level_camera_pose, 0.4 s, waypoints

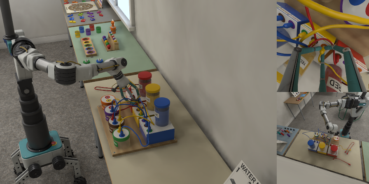R -48 1105 1604, 46 89 -7, -24 20 95, 12, tips 0 -11 197, 11 6 197, -12 6 198. Base. Camera 1224, -2 54 84, 100 3 0
R488776651546589493476520595012t500500500i500500500m500500500 B500500500

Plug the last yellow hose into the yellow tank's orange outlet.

R488774651531595495474514596002t500497501i500501501m502501500 B500499500
